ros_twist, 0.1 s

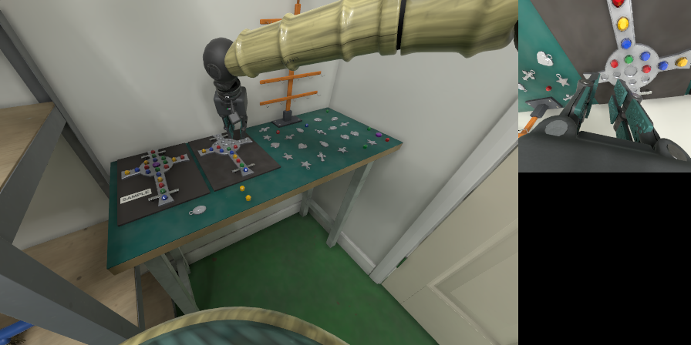R 585 404 67, 35 17 -92, -43 90 0, 28. Camera 123 44 369, 66 39 -64, 51 -86 0

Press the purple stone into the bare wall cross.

twist: {linear: {x: 0.141, y: -0.178, z: 0.021}, angular: {x: 0.05, y: -0.16, z: -0.31}}
gripper: {position: 0.028}
